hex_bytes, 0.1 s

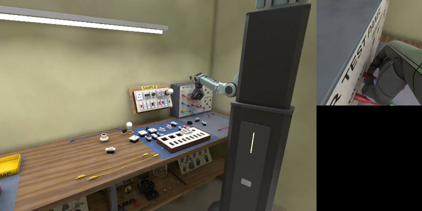R 336 379 1602, -44 86 25, 81 26 53, 0, tips 22 43 129, 25 66 131, 8 54 76, -13 52 67. Base. Camera 551, 0 26 96, 100 0 0

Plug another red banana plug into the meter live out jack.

8087F8804800800800FFF800800800800800800800800800800800800800800800
